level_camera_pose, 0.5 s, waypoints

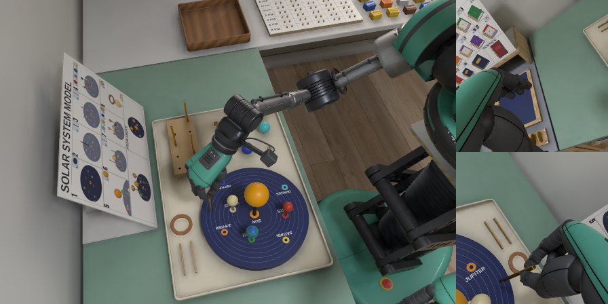R -56 766 382, -3 100 -2, -77 -3 -63, 0, tips 15 40 125, 16 56 125, 6 44 69, -10 41 61, -21 40 55. L 294 591 111, 0 100 0, 94 0 35, 96, tips 15 12 123, 21 -106 124, 4 -106 125, -12 -107 122, -28 -104 102. Base. Camera 911, -1 84 54, 100 2 0
R486691346497600498423497437000t500500500i500500500m500500500r500500500l500500500 L573648278500600500594500535096t500500500i500500500m500500500r500500500l500500500 B500500500

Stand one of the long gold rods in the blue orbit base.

R494693334497600496426495433000t501506498i501494498 L573648278500600500594500534096
